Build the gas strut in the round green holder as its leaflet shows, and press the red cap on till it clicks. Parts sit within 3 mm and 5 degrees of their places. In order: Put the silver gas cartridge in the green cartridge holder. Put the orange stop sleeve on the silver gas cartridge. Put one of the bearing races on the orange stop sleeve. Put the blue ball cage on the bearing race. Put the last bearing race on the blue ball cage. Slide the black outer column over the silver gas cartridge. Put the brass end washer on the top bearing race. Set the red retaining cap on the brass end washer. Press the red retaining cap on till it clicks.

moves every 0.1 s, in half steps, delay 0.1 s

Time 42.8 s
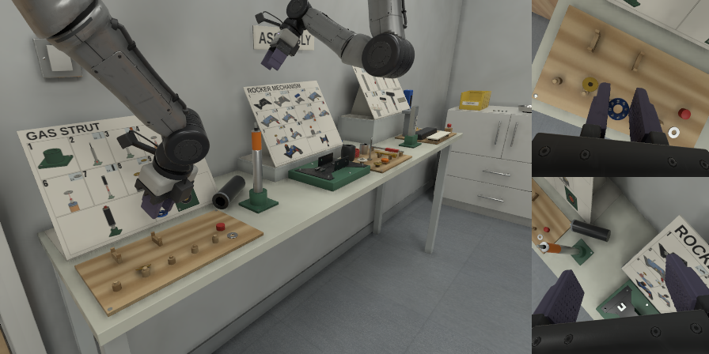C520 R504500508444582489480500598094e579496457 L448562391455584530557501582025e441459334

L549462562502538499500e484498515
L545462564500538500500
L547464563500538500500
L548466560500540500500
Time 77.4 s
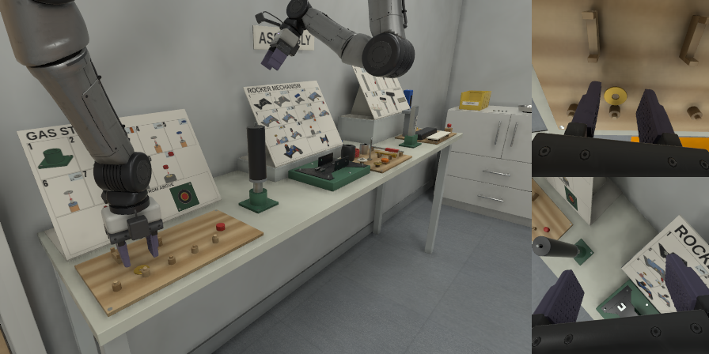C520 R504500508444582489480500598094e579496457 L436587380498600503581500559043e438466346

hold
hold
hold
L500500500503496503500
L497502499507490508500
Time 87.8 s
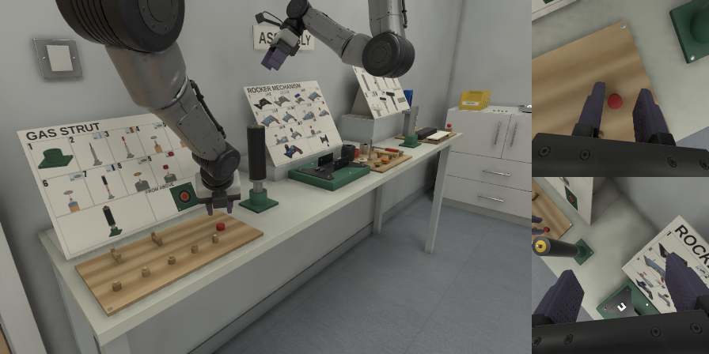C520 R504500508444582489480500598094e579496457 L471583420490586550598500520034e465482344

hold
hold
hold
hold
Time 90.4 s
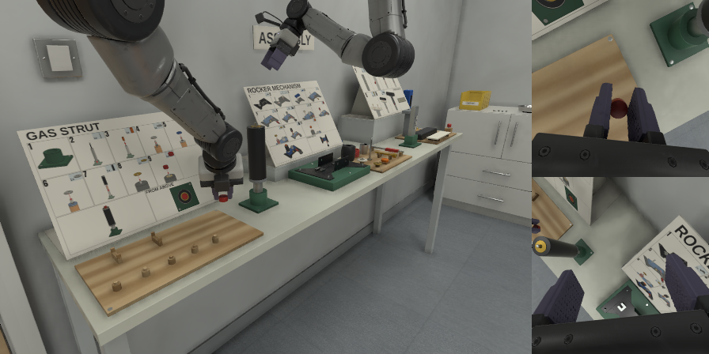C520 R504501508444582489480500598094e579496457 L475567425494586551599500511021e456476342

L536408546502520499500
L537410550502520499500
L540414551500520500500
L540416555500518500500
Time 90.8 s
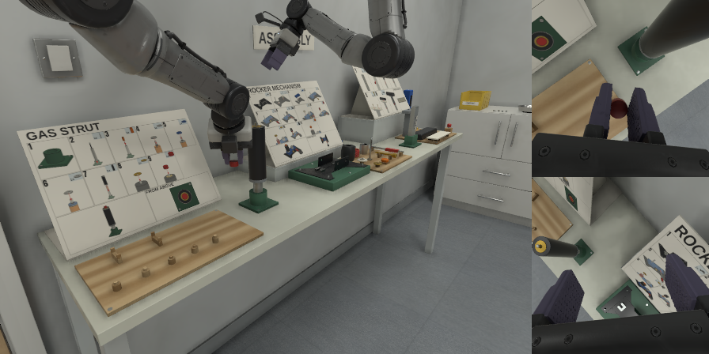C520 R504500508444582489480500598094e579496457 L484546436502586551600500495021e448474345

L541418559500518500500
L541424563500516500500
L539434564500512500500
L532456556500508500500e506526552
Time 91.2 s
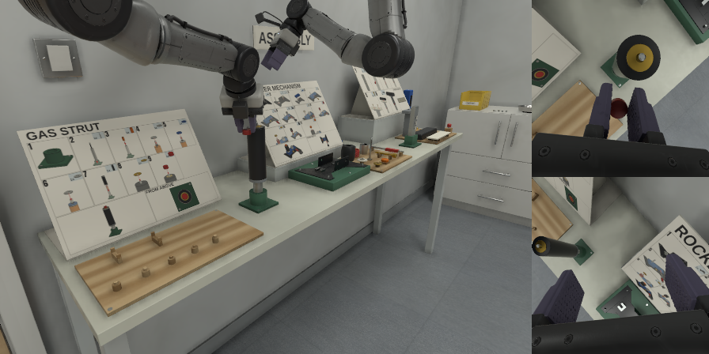C520 R504500508444582489480500598094e579496457 L491533447507586551599500486021e445477356

L520478544500506500500e508522540
L510492524
hold
hold
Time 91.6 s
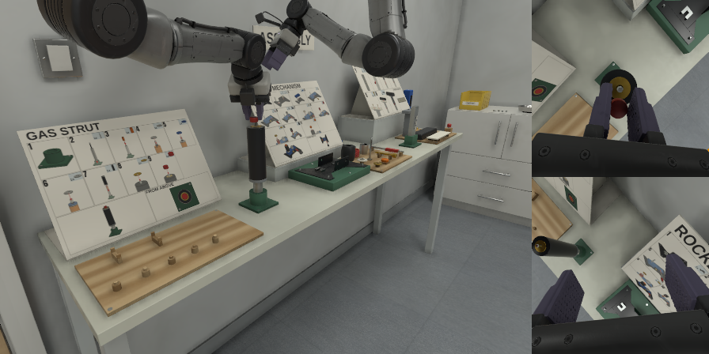C520 R504500508444582489480500598094e579496457 L494530453508586551599500484021e446480361

hold
hold
L504500516
L506500530
L507500534
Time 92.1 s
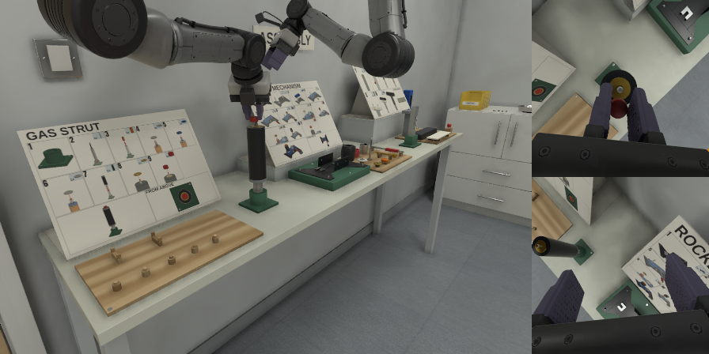C520 R504500508444582489480500598094e579496457 L494530455508586551599500484021e446482364

L505502524
L502504510
L500508504
L500512500
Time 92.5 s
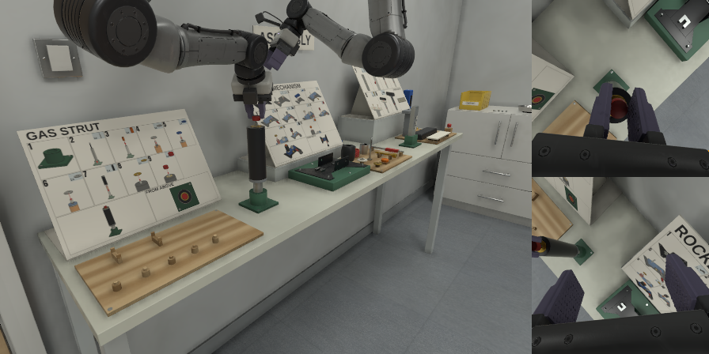C520 R504500508444582489480500598094e579496457 L495530459508586551599500484021e447483367

L500514500
L499516498
L501520497
L501520497
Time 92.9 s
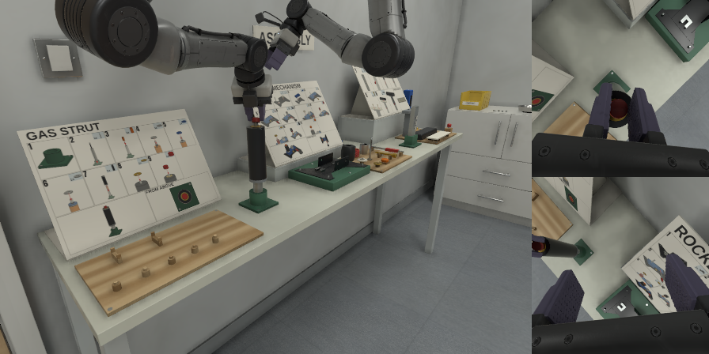C520 R504500508444582489480500598094e579496457 L495532459508586551599500484022e447483367

L500520496
L500520496
hold
L502506495
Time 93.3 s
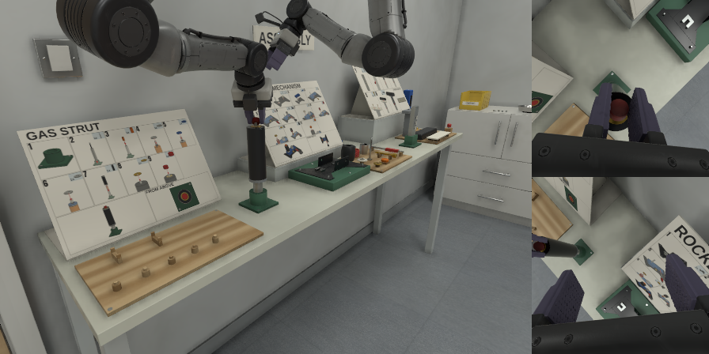C520 R504500508444582489480500598094e579496457 L495534459508585551599500484022e448483367

L500500496
L501496497
L502490499
hold
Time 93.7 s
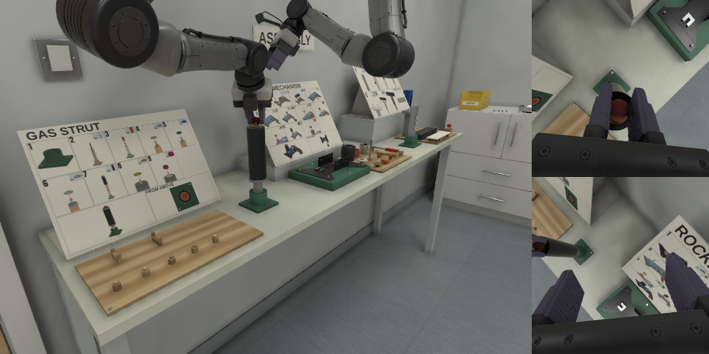C520 R504500508444582489480500598094e579496457 L495533459508586551599500484021e447483367

L499496498
hold
hold
hold
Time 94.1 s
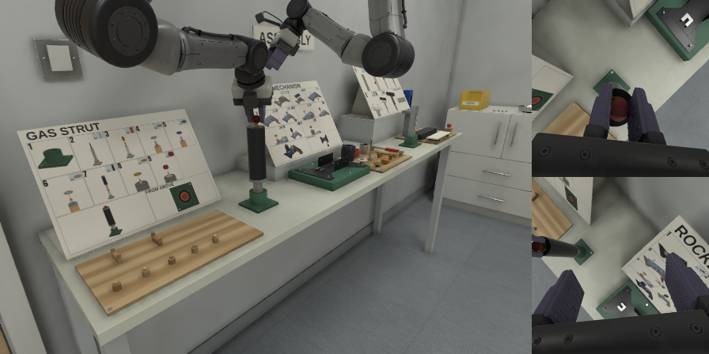C520 R504500508444582489480500598094e579496457 L495532459508586551599500484021e447483367

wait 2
L500508500
L501516497
L501520497
L501518497
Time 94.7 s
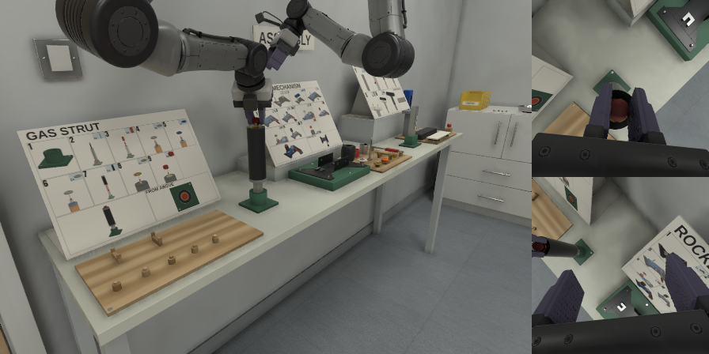C520 R504500508444582489480500598094e579496457 L495534459508585551599500484021e447483367

hold
hold
L501508497
L501500497
L501494497
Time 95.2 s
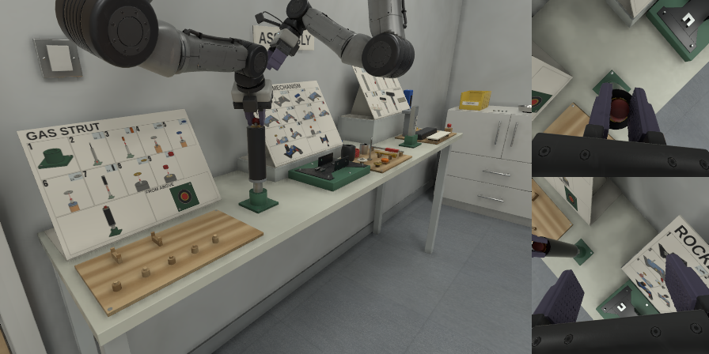C520 R504501508444582489480500598094e579496457 L495534459508586551599500484021e447483367

L502490499
L500490500
L500496500
hold
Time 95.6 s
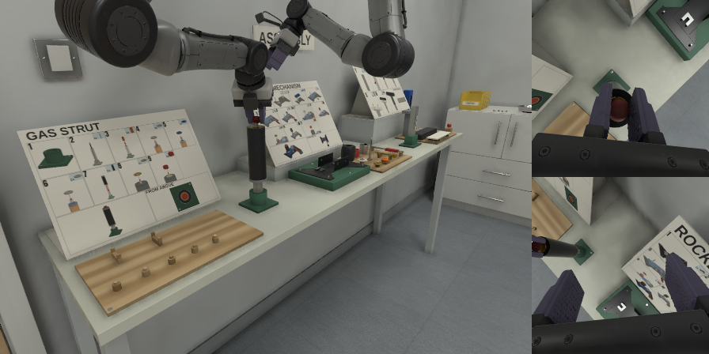C520 R504500508444582489480500598094e579496457 L495533458508586551599500484021e447483367

hold
hold
L500506504
L499512507
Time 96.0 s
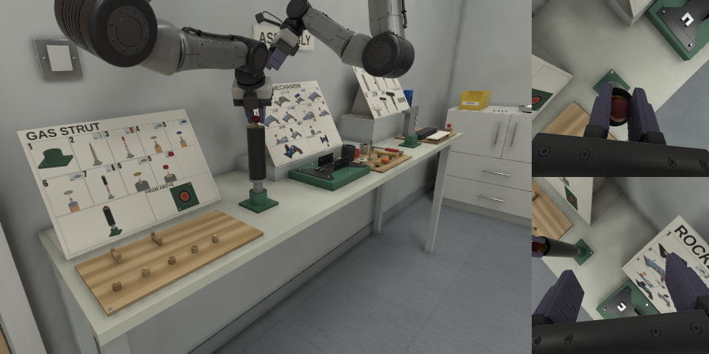C520 R504500508444582489480500598094e579496457 L495533458508586551599500484021e447483367

L499518507
L501518502
L500518500
hold
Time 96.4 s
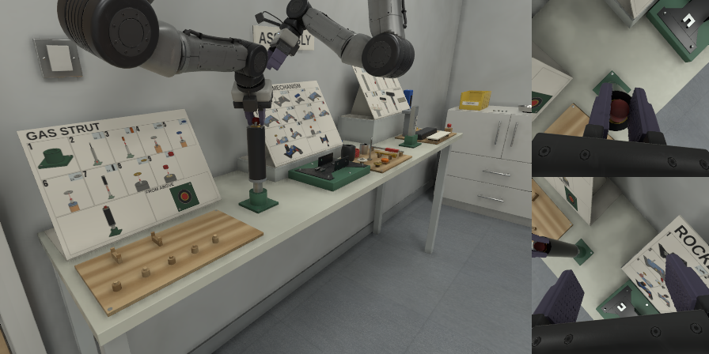C520 R504500508444582489480500598094e579496457 L495534460508585551599500484021e447483368

L499508498
L501500497
L502494499e505502496
L501488502
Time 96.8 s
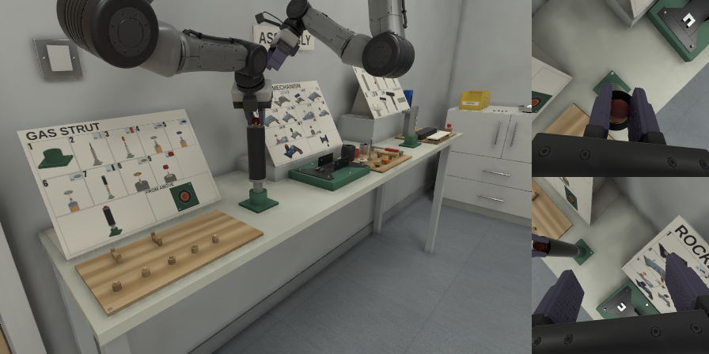C520 R504501508444582489480500598094e579496457 L495534459508586551599500484021e447484368

hold
hold
hold
hold
hold
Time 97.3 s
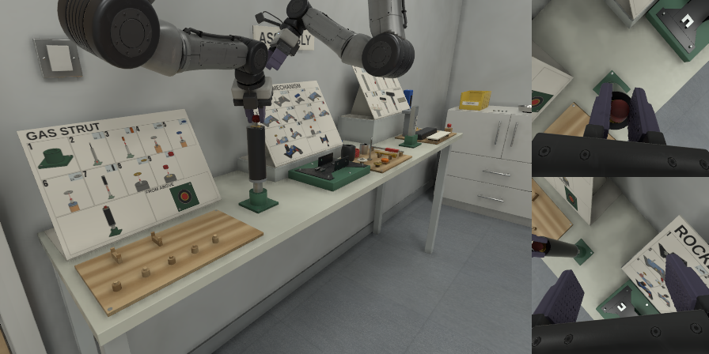C520 R504500508444582489480500598094e579496457 L495533460508586551599500484021e448483368

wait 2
L499490498504502498500
L498480496509504496500
L496484491519508494500
L495494489529510491500
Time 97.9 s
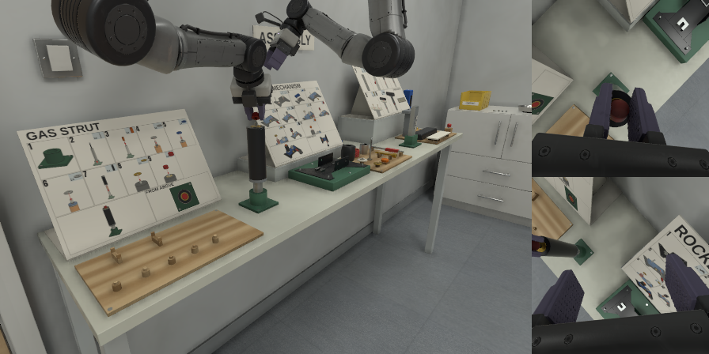C520 R504500508444582489480500598094e579496457 L494530459511582556598499481021e446481364

L496502484532512489500
L496502484532514489500
L494500485533514491500
L494500485533512491500
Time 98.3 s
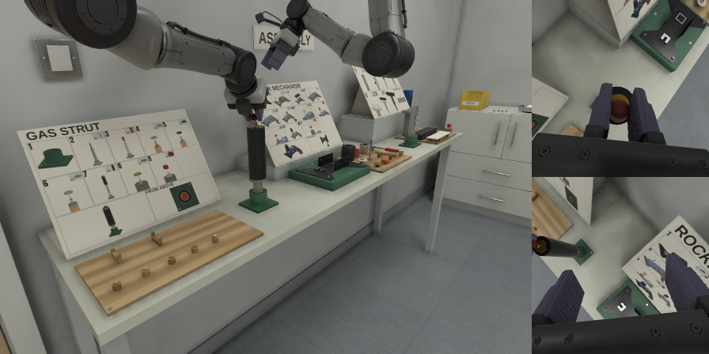C520 R504500508444582489480500598094e579496457 L493530456524564573595498470021e444476355

L496498484532512489500e498482468
L496500484532514489500
L494500485532514489500
L496500484530512490500
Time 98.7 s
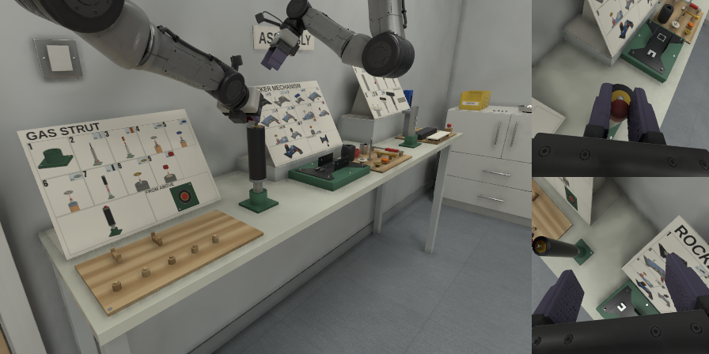C520 R504500508444582489480500598094e579496457 L492530452535544583592499461021e445473348

L497498486525510492500
L498498490519508494500
hold
L499500498504502498500
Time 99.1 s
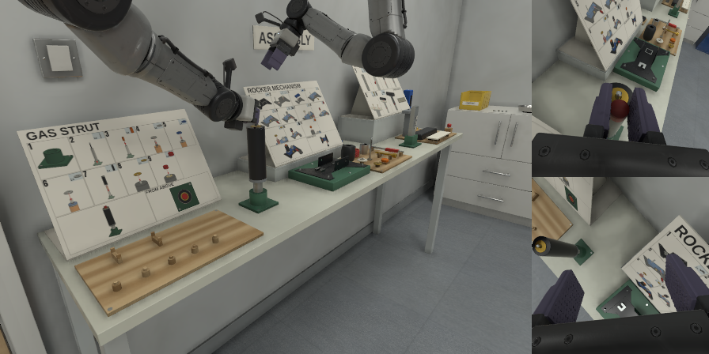C520 R504500508444582489480500598094e579496457 L492530451541533585590500457021e449474345

hold
hold
hold
L509500518
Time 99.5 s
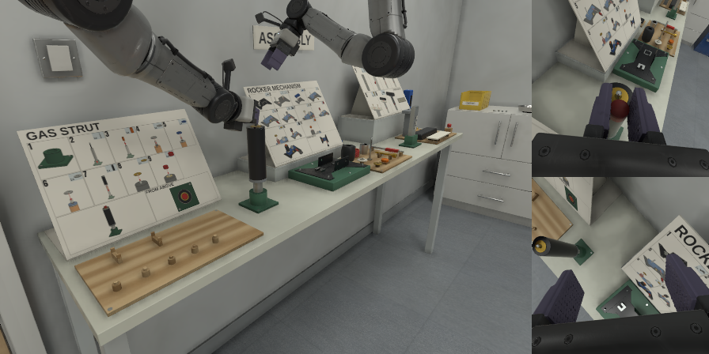C520 R504500508444582489480500598094e579496457 L492530451541533585590500457021e449474345

L515500533
L517500536
L512500525
L507504512
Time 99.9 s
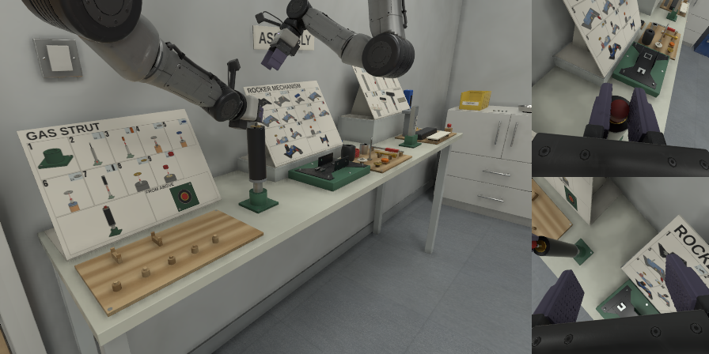C520 R504500508444582489480500598094e579496457 L495530457541533585590500457021e449477350

L502508506
L500510500
L500510500
L500508500
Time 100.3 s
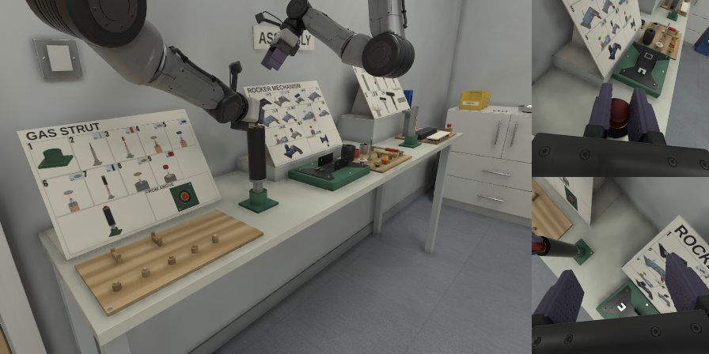C520 R504500508444582489480500598094e579496457 L495532457541533585590500457021e450478351

hold
hold
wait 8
L500500500500500500512
hold
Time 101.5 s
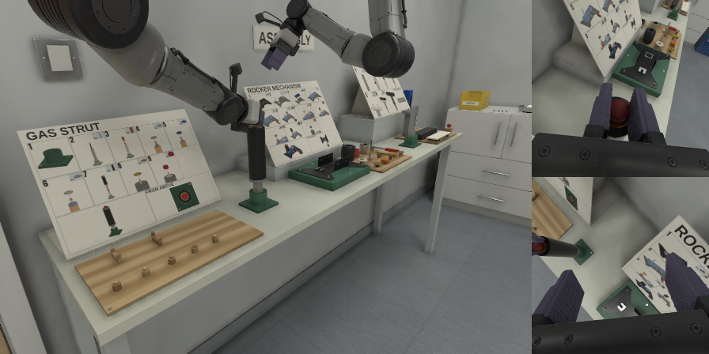C520 R504500508444582489480500598094e579496457 L495532457541533585590500457021e450478351

hold
hold
hold
L500498500494498502500
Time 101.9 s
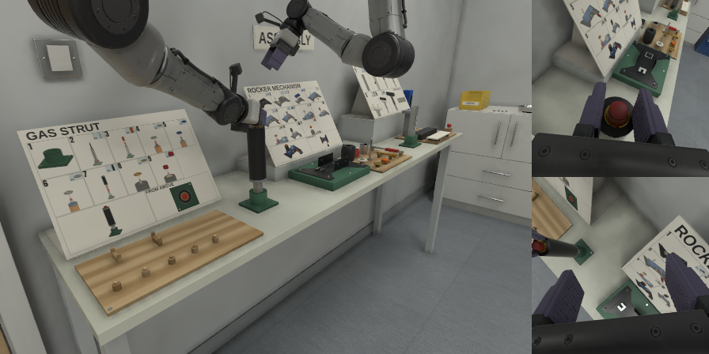C520 R504500508444582489480500598094e579496457 L495532457541533585590500457033e450478351

L501496502487496505500
L501496502478496509500
L499500503470494512500
L498502501467492514500
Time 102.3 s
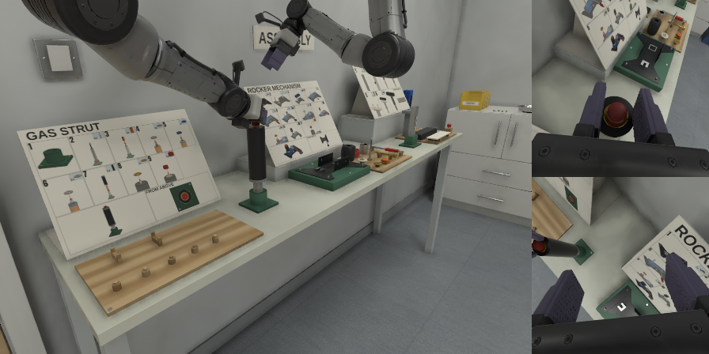C520 R504500508444582489480500598094e579496457 L495532458535550580592499461033e444476355

L500502500465492514500
L500502500465492514500e469494545
L499502503465494514500
L500502500464494512500
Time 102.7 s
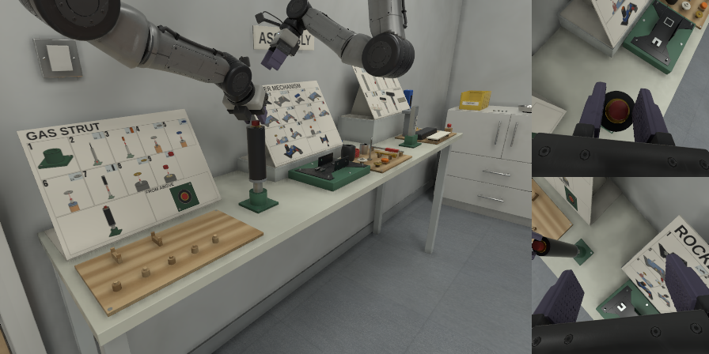C520 R504500508444582489480500598094e579496457 L495532458525571566594499466033e437474364

L500500500465492514500
L500500500470494512500
L500500500480496508500e502510527
L498502501489498505500
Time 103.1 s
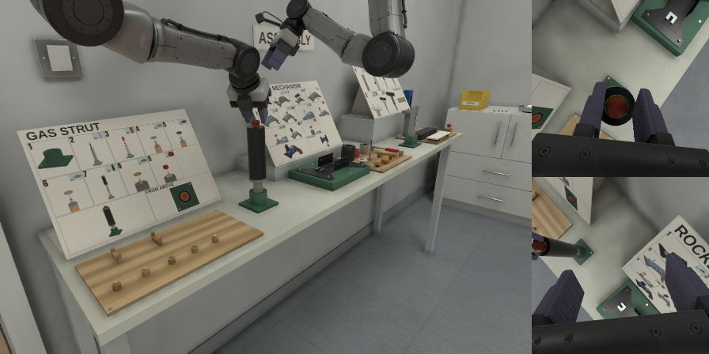C520 R504500508444582489480500598094e579496457 L495532458517583554595500469033e435476372

hold
hold
hold
hold
L499502498
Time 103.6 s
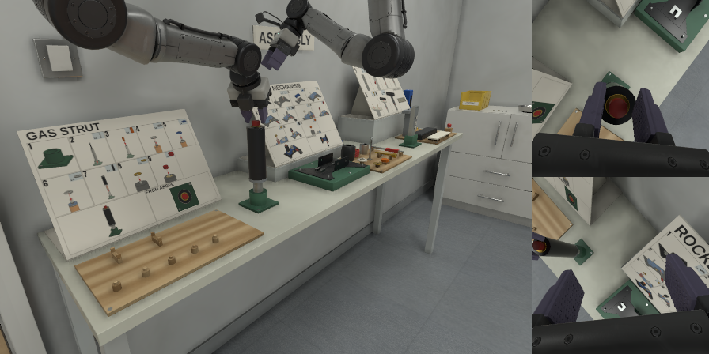C520 R504500508444582489480500598094e579496457 L495532458516584552595500470033e436476373

L499504498500500500480
hold
hold
hold
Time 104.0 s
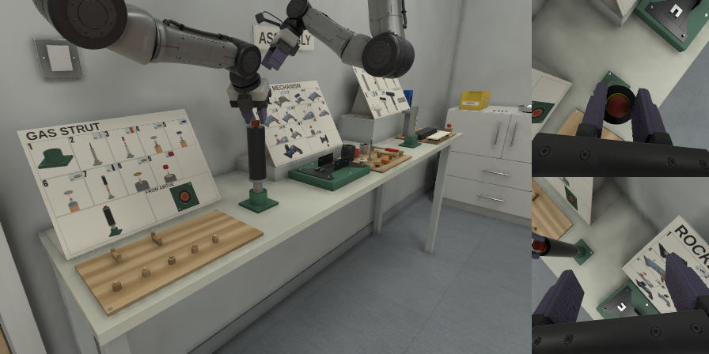C520 R504500508444582489480500598094e579496457 L495533457516584552595500470021e436476372

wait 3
L500502500
L500506500
L500510500
L499514498
L499514498
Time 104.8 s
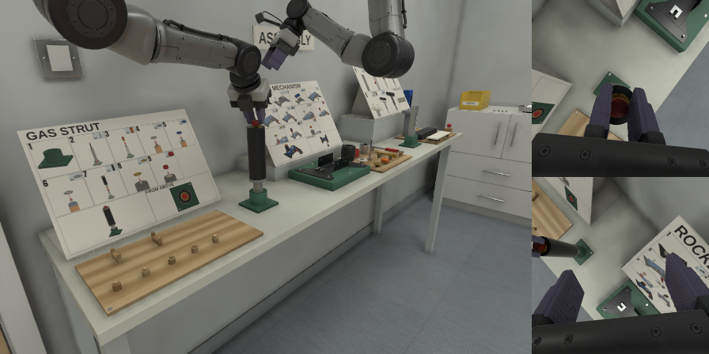C520 R504500508444582489480500598094e579496457 L495533458517584552595500470021e436476372

hold
L499508498
L499502498
L500496500
L500490500
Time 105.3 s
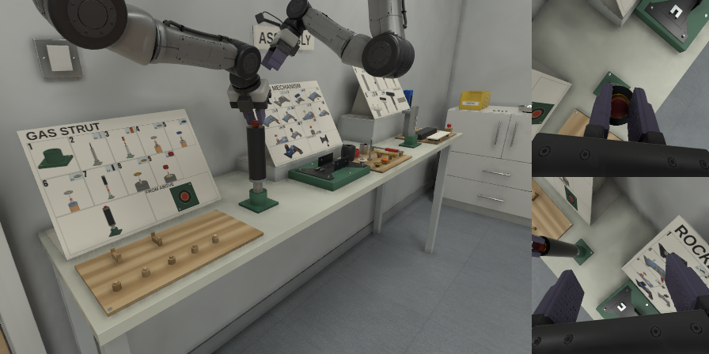C520 R504501508444582489480500598094e579496457 L495534457516584552595500470021e436476372

hold
hold
hold
hold
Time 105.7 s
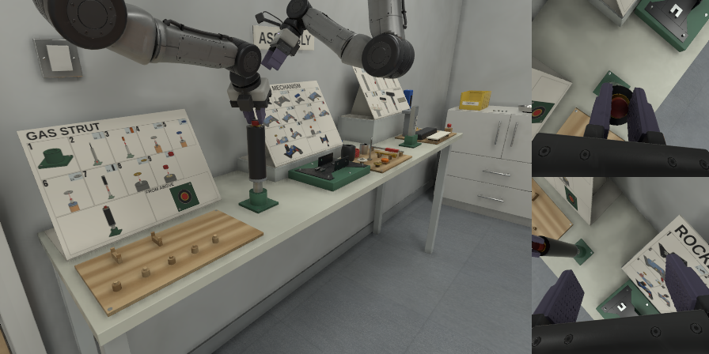C520 R504500508444582489480500598094e579496457 L495533457516584552595500470021e436476373

hold
hold
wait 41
L500500500
L500504500500500500526
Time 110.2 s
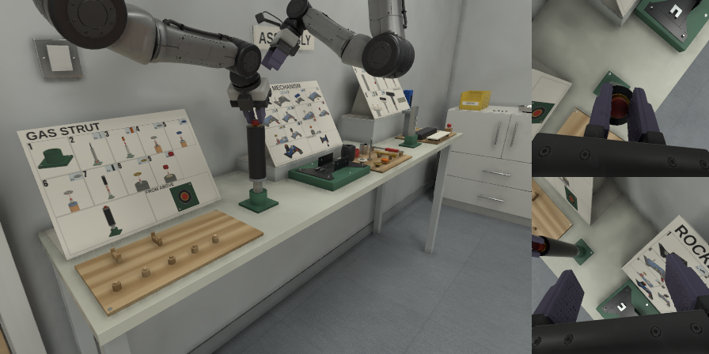C520 R504500508444582489480500598094e579496457 L495533458516584552595500470021e436476373

L499504498
hold
hold
hold
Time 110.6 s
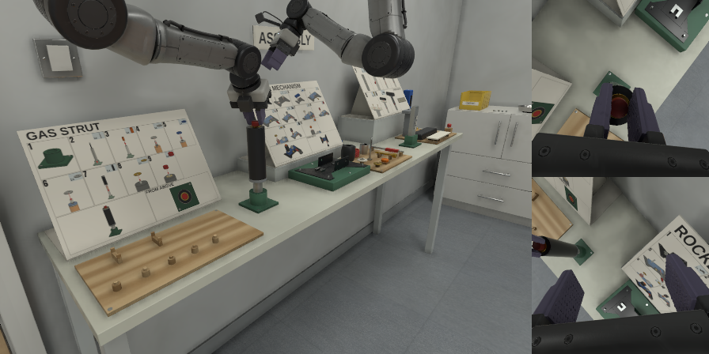C520 R504500508444582489480500598094e579496457 L495533457517584552595500470032e436476373

hold
hold
hold
L499498498
L496486491
